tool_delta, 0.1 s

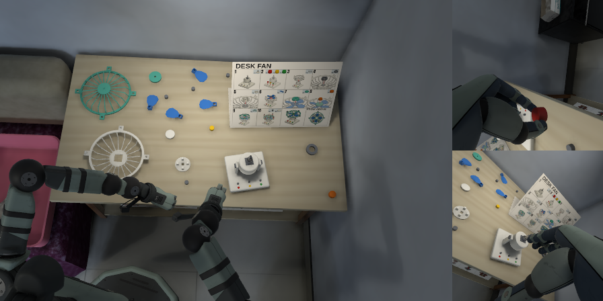R 20 1245 312, 0 100 0, 31 0 95, 81, tips 13 -10 103, 18 89 104, 3 90 105, -11 90 102. L -124 1426 367, 18 92 34, -88 0 47, 8, tips 13 -23 104, 13 -50 106, 5 -37 56, -9 -35 49. Base. Camera 1580, 5 93 37, 100 -5 0

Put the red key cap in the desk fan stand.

R502499499500500500500 L501502499500500500492t501492498i501508498m500500500r500500500 B507490508
